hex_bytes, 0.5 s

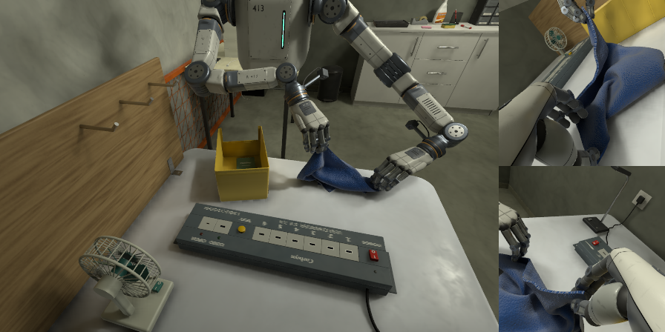R 193 398 584, 25 96 -9, 30 -17 -94, 0, tips 14 39 124, 21 54 125, 4 54 126, -13 48 122, -27 50 110. L 387 513 550, -39 92 -8, 85 39 34, 43, tips 15 -18 124, 21 -75 125, 4 -76 126, -13 -75 122, -28 -78 110. Camera 1259, -2 62 78, 100 3 0

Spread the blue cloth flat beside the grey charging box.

7897A47F17F17DD850FFF8008008008008008008008008008008008008008008008008008008008008006D180C7FC7FC800800800800800800800800800800800800
